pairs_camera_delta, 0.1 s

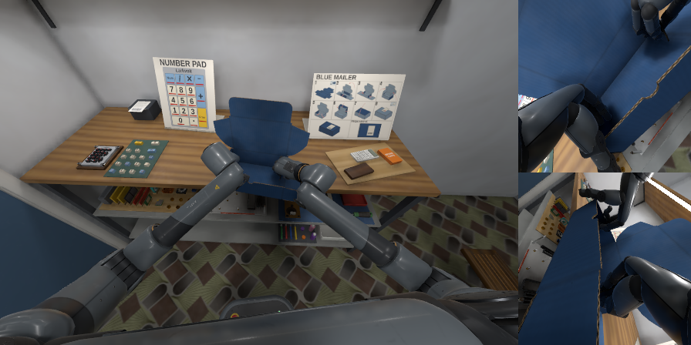R 91 3 703, 5 16 99, -82 -56 13, 0, tips 11 39 121, 24 50 124, 6 53 126, -14 43 56. L -118 7 682, -26 59 76, -26 72 -65, 64, tips 8 21 117, 25 -58 123, 6 -60 123, -13 -43 70. Base. Head -6 49. Camera 1433, 0 -65 -76

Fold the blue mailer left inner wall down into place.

R: position x=+0 y=+0 z=+3 rotation rx=-0.1 ry=-0.1 rz=-0.2 thumb thumb_x=+8 thumb_y=+26 thumb_z=-11 index index_x=-1 index_y=-14 index_z=-6 middle middle_x=+0 middle_y=-18 middle_z=-11 ring ring_x=+0 ring_y=+0 ring_z=+0 | L: position x=-1 y=+2 z=+2 rotation rx=-0.7 ry=+0.1 rz=-0.2 grip=+1 thumb thumb_x=+1 thumb_y=+0 thumb_z=+0 index index_x=+0 index_y=+0 index_z=+0 middle middle_x=+0 middle_y=+0 middle_z=+0 ring ring_x=+0 ring_y=+0 ring_z=+0 | base forward=+0 left=+0 turn_left=+0.0 | head pan=-0.1 tilt=+0.0
